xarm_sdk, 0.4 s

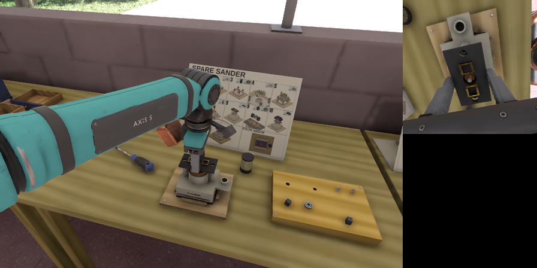R 581 -114 972, 0 -1 -100, -99 -17 0, 55. Camera 138 -316 1434, 73 32 -60, 41 -91 1
arm.set_servo_cartesian([581.1, -114.3, 971.5, 179.9, -0.3, -80.3])
arm.set_gripper_position(422)

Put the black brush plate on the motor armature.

arm.set_servo_cartesian([580.8, -114.3, 965.7, 179.9, -0.3, -80.3])
arm.set_gripper_position(345)
